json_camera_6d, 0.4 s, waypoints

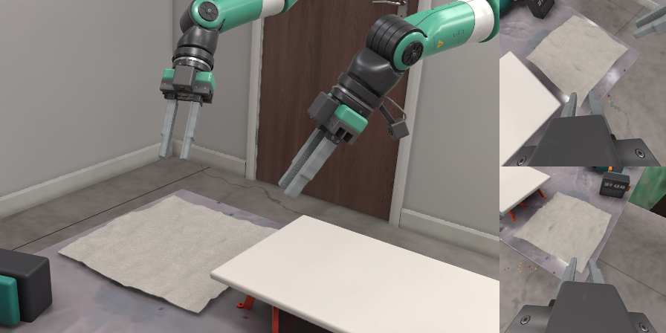R -119 -22 1024, -15 94 -31, -98 -11 15, 23. L 58 27 920, -57 80 19, -20 -37 91, 23. Base. Camera 1339, 4 -93 -36
{"right": {"position": [-0.119, -0.022, 1.024], "rotation": [-0.106, -0.328, -0.939, -0.983, -0.110, 0.149], "gripper": 0.023}, "left": {"position": [0.058, 0.027, 0.920], "rotation": [-0.796, -0.479, -0.369, -0.201, -0.366, 0.909], "gripper": 0.023}, "base": [0.000, 0.000, 0.000]}

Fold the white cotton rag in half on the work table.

{"right": {"position": [-0.121, 0.027, 1.041], "rotation": [-0.104, -0.328, -0.939, -0.982, -0.113, 0.149], "gripper": 0.023}, "left": {"position": [0.057, 0.077, 0.936], "rotation": [-0.797, -0.479, -0.369, -0.201, -0.366, 0.909], "gripper": 0.023}, "base": [0.000, 0.000, 0.000]}
